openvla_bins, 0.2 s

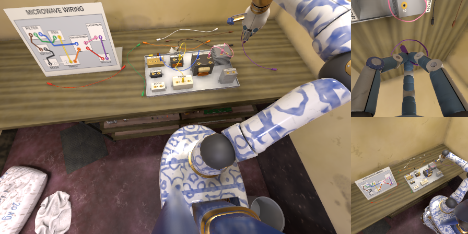R 329 -374 609, 26 4 96, 40 -92 -7, 0, tips 0 -12 146, 7 1 149, -4 0 148. Base. Head -7 66. Camera 1455, 0 -41 -91

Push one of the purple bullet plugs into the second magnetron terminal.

104 124 154 126 120 130 0 128 128 128 128 128 128 128 128 128 128 128 128 128 128
